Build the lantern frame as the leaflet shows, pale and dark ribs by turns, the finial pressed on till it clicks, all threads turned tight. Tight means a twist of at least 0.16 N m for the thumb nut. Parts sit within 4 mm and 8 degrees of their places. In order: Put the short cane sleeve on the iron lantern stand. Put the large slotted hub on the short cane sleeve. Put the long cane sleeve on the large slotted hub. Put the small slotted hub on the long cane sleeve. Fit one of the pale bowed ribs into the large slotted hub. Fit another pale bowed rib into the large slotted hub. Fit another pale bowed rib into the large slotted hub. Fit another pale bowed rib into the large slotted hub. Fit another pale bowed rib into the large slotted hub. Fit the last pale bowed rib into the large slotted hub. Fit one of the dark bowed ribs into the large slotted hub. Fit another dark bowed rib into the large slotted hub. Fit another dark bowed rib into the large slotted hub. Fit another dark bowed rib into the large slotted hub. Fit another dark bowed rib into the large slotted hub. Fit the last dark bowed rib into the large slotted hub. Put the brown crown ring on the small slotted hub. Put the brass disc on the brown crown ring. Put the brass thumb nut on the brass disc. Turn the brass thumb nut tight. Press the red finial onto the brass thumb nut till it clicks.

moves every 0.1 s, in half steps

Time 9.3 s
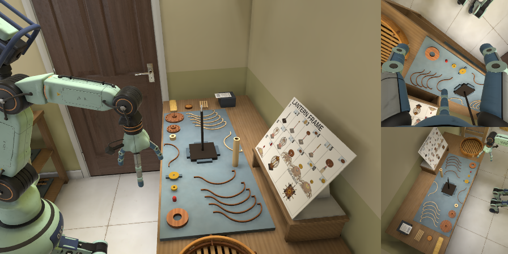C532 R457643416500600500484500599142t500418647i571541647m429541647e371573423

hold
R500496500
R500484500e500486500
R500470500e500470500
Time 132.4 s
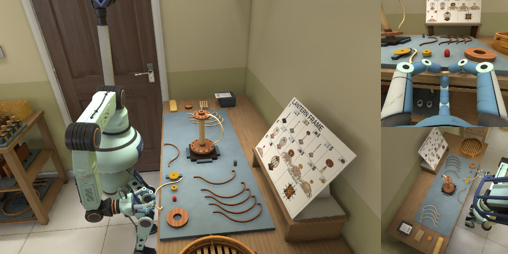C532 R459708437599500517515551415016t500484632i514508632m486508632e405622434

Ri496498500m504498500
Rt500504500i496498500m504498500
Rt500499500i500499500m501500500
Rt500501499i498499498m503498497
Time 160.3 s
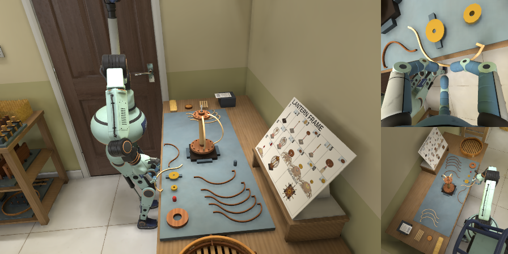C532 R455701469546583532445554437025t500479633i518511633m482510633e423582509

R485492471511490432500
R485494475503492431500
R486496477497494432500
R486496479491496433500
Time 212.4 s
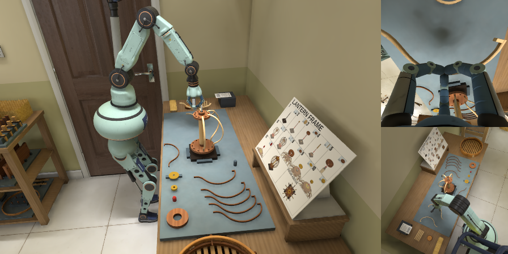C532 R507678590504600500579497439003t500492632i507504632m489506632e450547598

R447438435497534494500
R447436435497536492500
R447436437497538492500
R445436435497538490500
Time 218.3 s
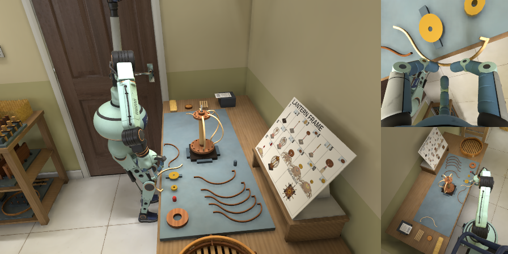C532 R456703472530594518429534439025t500479632i518510632m482511632e427582525

R483490472523490437500
R483492474515492432500
R483494476507492431500
R483496476501494432500
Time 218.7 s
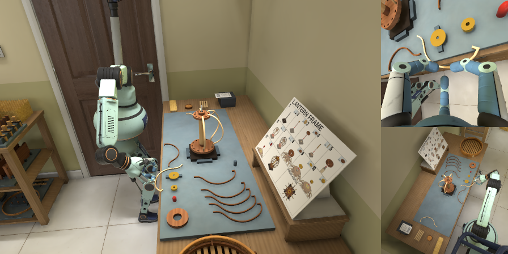C532 R454700467567568530459568439025t500479632i518510632m482511632e412597515

R486496477493496432500
R486496481487496435500
R486496483481498436500
R488498481477500436500
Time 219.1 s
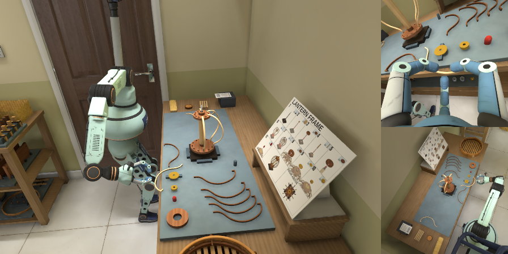C532 R452698463591533527494572431025t500479632i518510632m482511632e401615510

R488498483474500440500
R491500487472502447500
R493500489473502457500
R495500492479502468500
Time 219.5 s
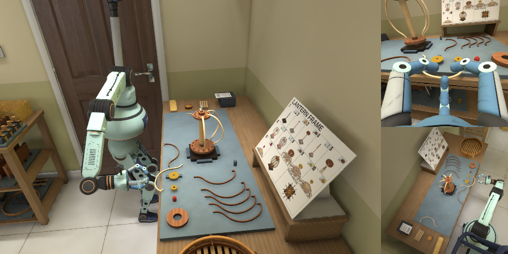C532 R450696460597505523517556419025t500479632i518510632m482511632e396634510

R498500496488502481500
R500502500495502490500
R500500500498500496500
R500500500
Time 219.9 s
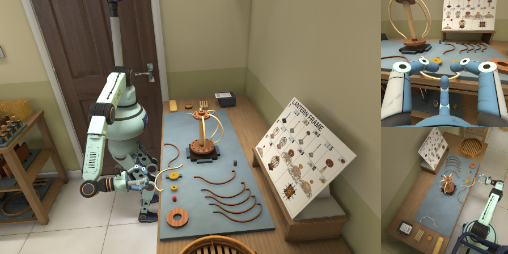C532 R450696460597499523520551416025t500479632i518510632m482511632e396639510

hold
hold
hold
R500518500
R502536500
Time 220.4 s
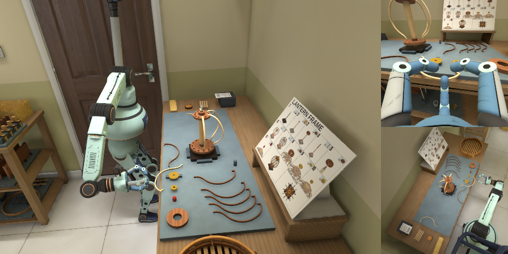C532 R450698460597499523520551416025t500479632i518510632m482511632e395641511

R504550502
R508552503500500502500
R519540504
R529522507
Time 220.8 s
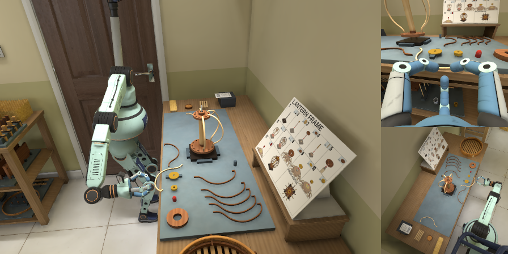C532 R452707460597500523520551417025t500479632i518510632m482511632e396653513

R531508507
R529504507
R519500504
R508500501
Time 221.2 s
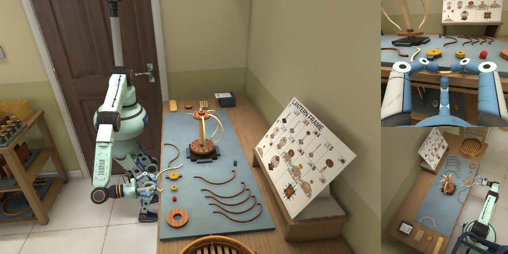C532 R458709462597500523520551417025t500479632i518510632m482511632e400651513

hold
hold
hold
Rt500504500i496498500m504498500
hold
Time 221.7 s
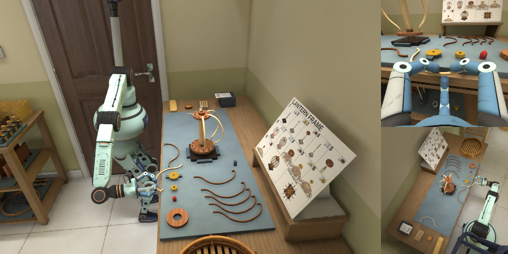C532 R458709462597500523520551416022t500481632i516510633m483510632e400651513

Rt500504500i496497500m504498500
Rt500504500i496497500m504498500
Ri496497500m504498500
Rt500503500i496498500m504497500
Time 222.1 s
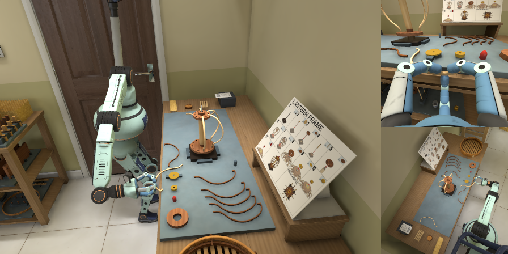C532 R458709462597500523520551416013t500485632i513507633m487508632e400651513

Rt500504500i495498500m499500500
Rt500499501i495498500m499500500
Rt500498500i495498499
Ri495497499
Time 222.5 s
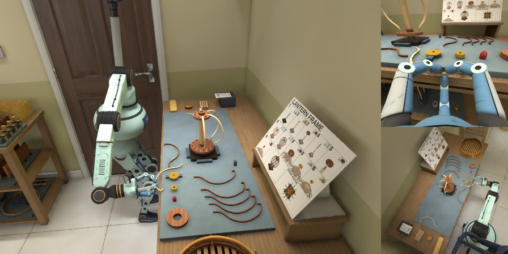C532 R458709462597500523520551416011t500485633i509504633m486508633e400651513

Rt500501500i498500499m502499499
Rt500504499i497499498m504498498
hold
Ri497499498
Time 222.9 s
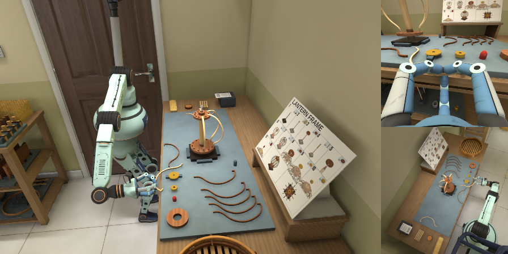C532 R458709462597500523520551416008t500488632i508503633m486507633e400651513

Rm504498498
hold
hold
hold
Rt500503498i494499496m506497496
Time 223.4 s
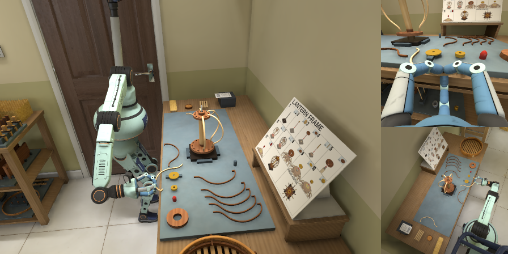C532 R458709462597500523520551416007t500488632i508503633m486507633e400651513

Rt500505497i491497494m509495494
Ri491497493m510495493
Rt500505497i491497494
hold
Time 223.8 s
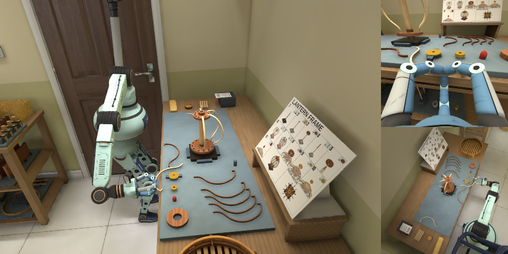C532 R458709462597500523520551416005t500490631i506502632m487507632e400651513

Rm510495494
R500498500
R500488500
R504476500
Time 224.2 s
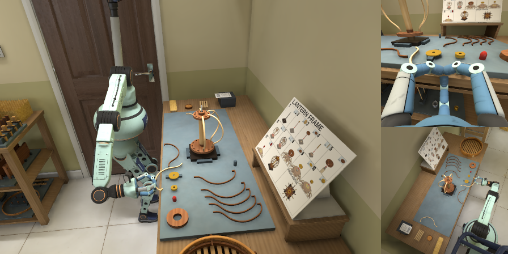C532 R458708462597500523520551416004t500491631i506502631m487507632e400650512

R512458501
R521448504502502502500
R517448512506508503500
R510452523509512505500
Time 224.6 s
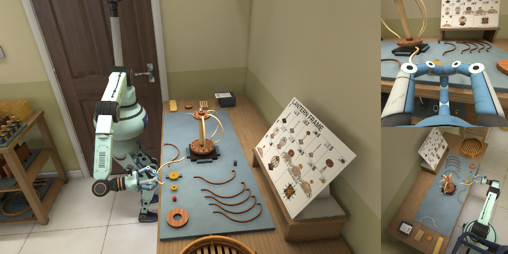C532 R461699462598501521518553417004t500491631i506502631m487507632e403634510

R505458532509516507500
R504462536507518511500
R502460542504518516500
R503456546498518518500
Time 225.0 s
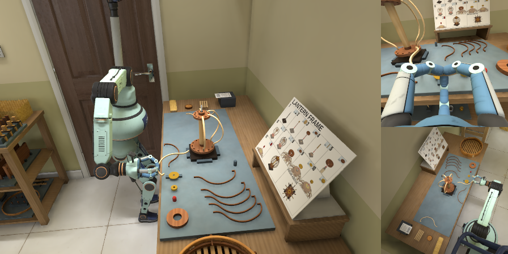C532 R463689470600508506500558419004t500491631i506502631m487507632e405609511

R503450552492518521500i491499495m511495493
R504444556489516525500
R505436562481514530500
R507432568474510535500
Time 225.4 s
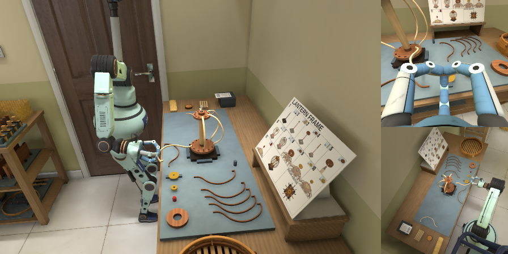C532 R463678481596526491479548415004t500491631i506502631m487507632e408581521

R508430574468506538500
R508428576464502540500
R510428571460496540500
R513430569456492541500
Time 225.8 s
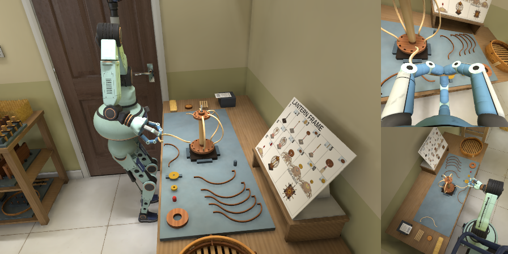C532 R464665495587545479467520408004t500491631i506502631m487507632e414553546

R521436566456486539500
R531444567456480539500
R541456566456476539500
R547468565458472537500
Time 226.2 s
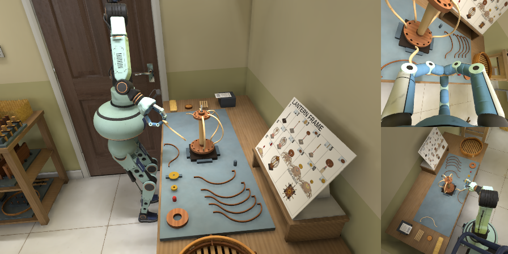C532 R469652509574560470478479405004t500491631i506502631m487507632e417538575

R557478566461468534500
R567484565463464534500
R575492560467462532500
R576496552471464529500
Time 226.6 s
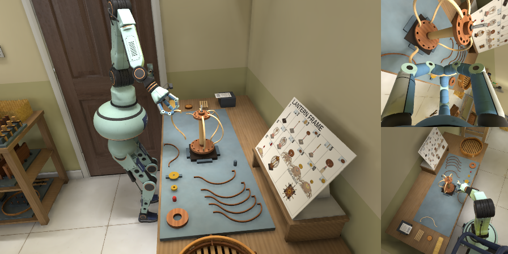C532 R483648525564570468515448416004t500491631i506502631m487507632e417534591

R561498540478472522500
R539498526485482514500
R520500514493490507500
R509500507
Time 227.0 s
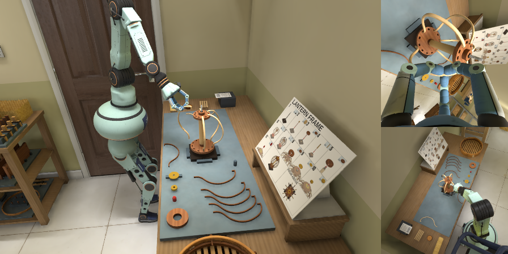C532 R493648532560573468534441427004t500491631i506502631m487507632e418534594

R502500502500498500500
Rt500503498i491500495
hold
hold
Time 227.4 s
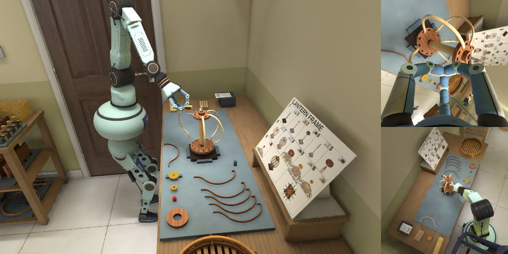C532 R493648532560573468534441427004t500491631i506502631m487507632e418534594

R506504497500502498500t500504498i492497494m510495494
R512506495498502498500
R517510492496504498500
R519512492496504498500
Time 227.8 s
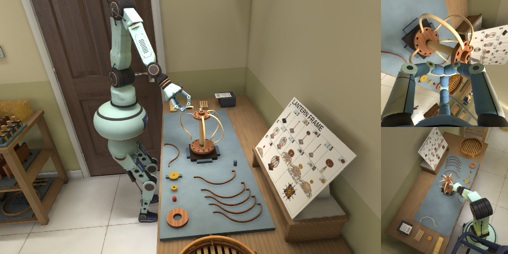C532 R496649531560572466532439427004t500491631i506502631m487507632e421535592

R513514495
R508514497498502498500
R504510498
R502504500
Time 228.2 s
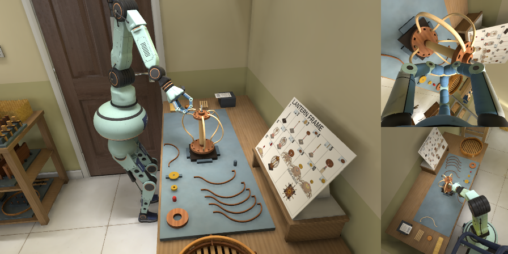C532 R498652530560571464531438428004t500491631i506502631m487507632e424536590

hold
hold
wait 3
R500502500500500502500
R500502500500502504500
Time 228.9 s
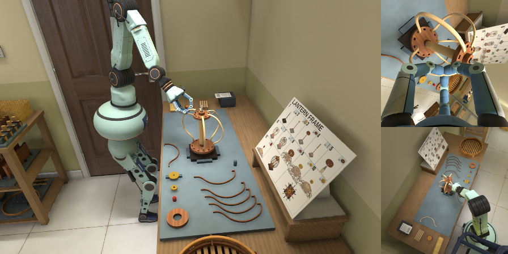C532 R498652530560571464531438428004t500491631i506502631m487507632e424536590

hold
hold
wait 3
R500502500
R500506500
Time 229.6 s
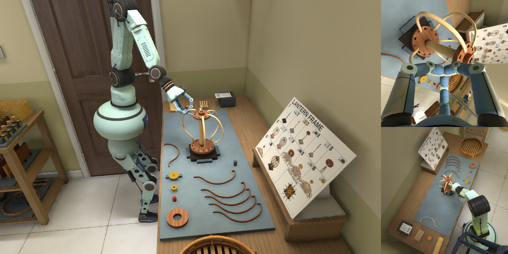C532 R498652530559572464531438428004t500491631i506502631m487507632e424536590

R500506500
R500506500
R498506500
R500506500
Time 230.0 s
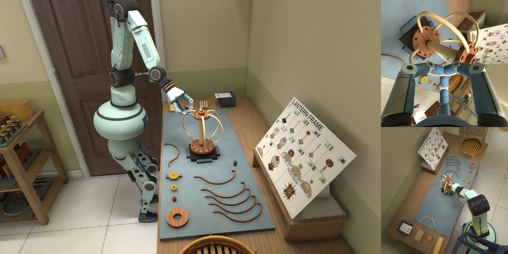C532 R498653530559572464531438428004t500491631i506502631m487507632e425537589

hold
hold
hold
hold
R500504500
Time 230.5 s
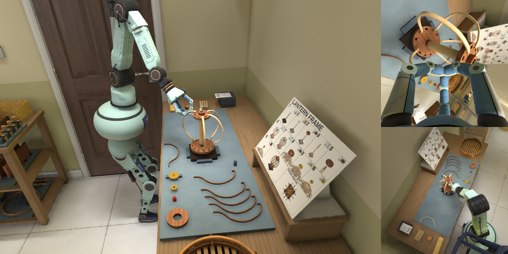C532 R498654530559572464531438428004t500491631i506502631m487507632e426537589

R500508500498500500500
R500508500
R498508500t500503498i493498496m508496495
Rt500501500i498499499m503499499
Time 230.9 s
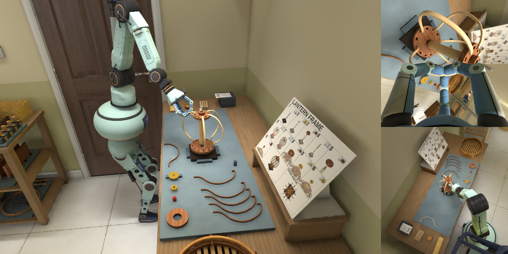C532 R498655530559572463531438428004t500491631i506502631m487507633e427538588

Rt500499500i501500500m499500500
Rt500497500i503502500m497501500
Rt500495500i504503500m496502500
Rt500492501i511508500m494504499
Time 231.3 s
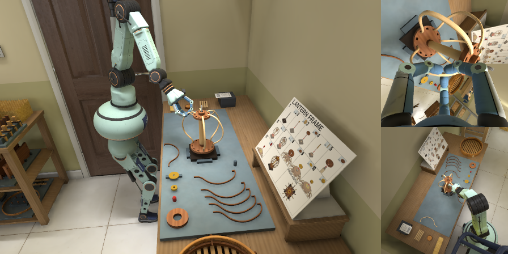C532 R498656530559572463531438428012t500487631i509504632m484509633e427538588

Rt500493501
Ri506505501m500501500
hold
hold
hold
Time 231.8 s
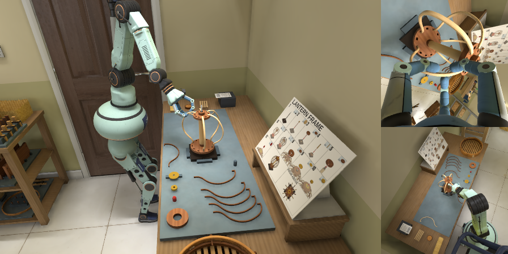C532 R498656530559572463531438428023t500481632i517510633m482510633e427538588

hold
R491488507
R479476514502500498500t500498501i501501500
R474470525504498498500
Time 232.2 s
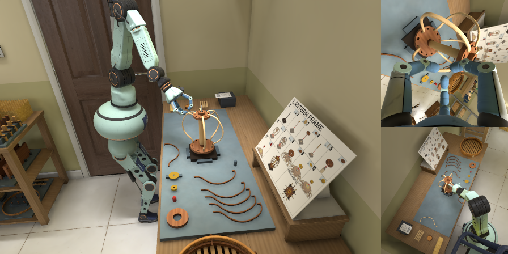C532 R495652532560572464531438428024t500480633i517510633m483510633e424536590

R480476538506494499500m499500500
R500498558514488503500
R520522576521480504500
R531534585523476506500
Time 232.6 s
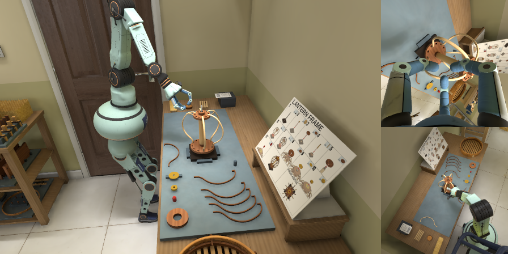C532 R496653546561576478540447425026t500479633i518511633m482510633e419534595

R536536591525476509500
R536536591525474511500
R536536591524474514500
R538538591522472518500
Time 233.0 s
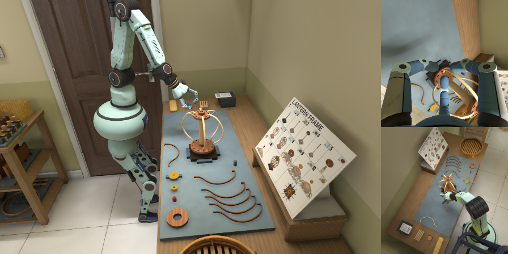C532 R503661567556583502557464426026t500479633i518511633m482510633e426536593

R538540591518472520500
R533546587514472523500
R531550585513472525500
R529556583507474529500
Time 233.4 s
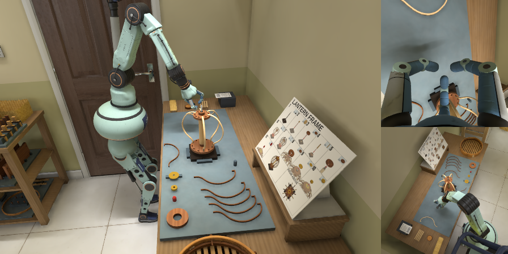C532 R509670584540590519574480436026t500479633i518511633m482510633e438541592

R527560582501474530500
R529562581497474528500
R529560581491474525500
R529560581484476524500
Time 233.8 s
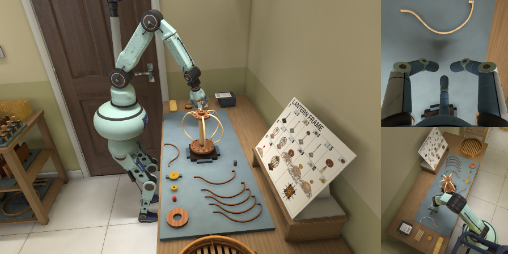C532 R515685604513597520589497454026t500479633i518511633m482510633e455551597

R529560581482476520500
R529558579479476514500
R526554574477480508500
R520540556480486504500
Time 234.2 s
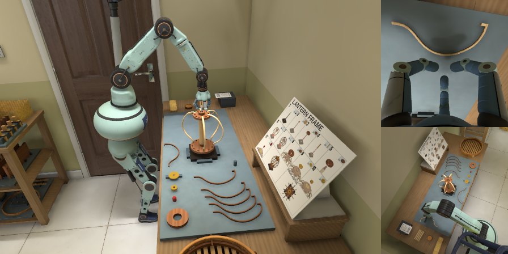C532 R520696618502600507595501468026t500479633i518511633m482510633e468562609

R512526537486490501500
R506514517
R503506508498498500500
hold
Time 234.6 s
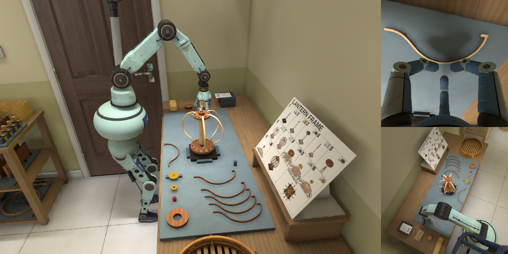C532 R521700624500600500596500472026t500479633i518511633m482510633e471566614

hold
R500500500
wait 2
R500518500
R500536498500498500500
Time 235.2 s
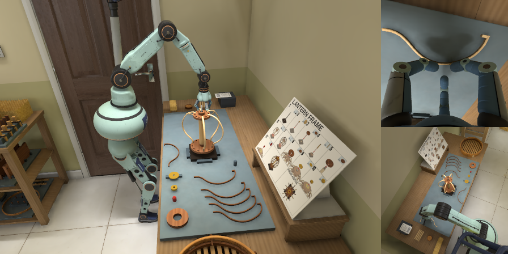C532 R521701624501600501596500472026t500479633i518511633m482510633e471567615

R500542498
R500538498
R498532498
R500524500
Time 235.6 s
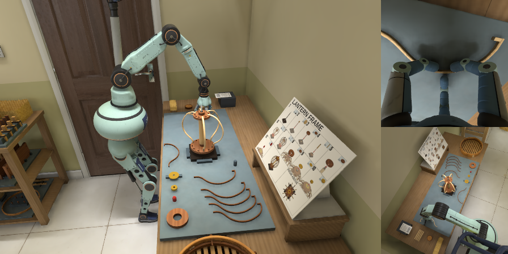C532 R521710623500600500596500473026t500479633i518511633m482510633e475572615

R500514500
hold
Rt500505500i496497500m504498500
hold
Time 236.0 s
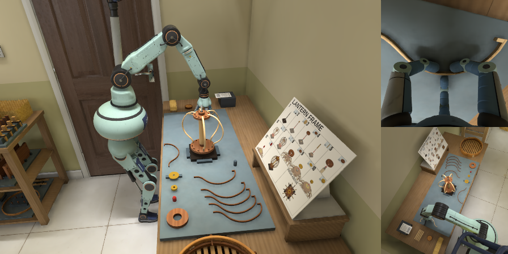C532 R521711623500600500596500473022t500481632i516510633m483509632e476573615

Rt500505500i496497500m504498500
Rt500504500i496498500m504498500
Rt500503500i496498500m504498500
Rt500503500i496498500m504498500
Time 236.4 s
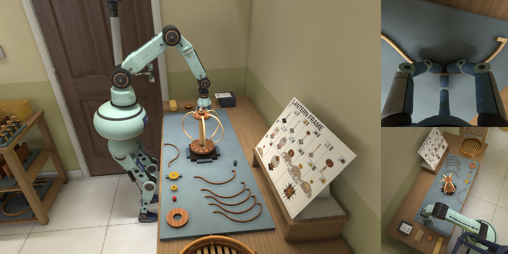C532 R521711623501600501596500473011t500486632i512507632m488507632e476574615

Rt500504500i496498500m504498500
Ri496498500m500500501
Rt500504500i496498500m499501500
Rt500504500i496498500
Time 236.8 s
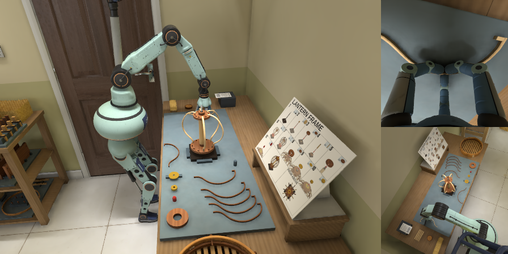C532 R521711623501600500596500473006t500490632i509505632m488507632e476573615

Rt500504500i496498500
Rt500504500i496498500
Rt500500499i498499499m502499499
Rt500502497i495497496m506496496
Rt500505496i492496493m509495494
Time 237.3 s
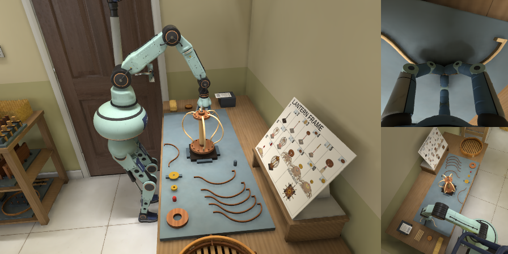C532 R521711623501600501596500473004t500492632i507504632m488507632e476574615

Rt500506496i491496493m509495494
Ri492496494
Rm508495495
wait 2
R500488500
R500474500
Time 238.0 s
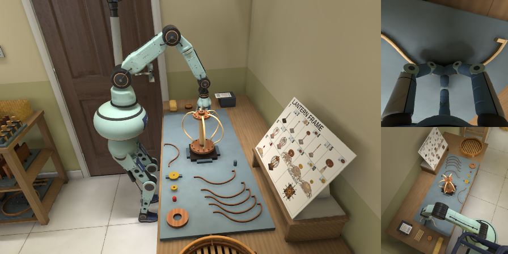C532 R521710623500600501596500473002t500493631i506503632m488507631e476573615

R500454500
R500438500500502498500
R500418500501504494500
R498404500503508490500
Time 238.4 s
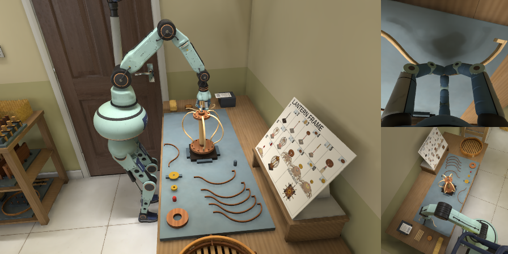C532 R521697623503600501596497472002t500493631i506503632m488507631e469564614

R496396500503510488500
R496394498503510486500
R498396498504510485500
R498394498506512483500
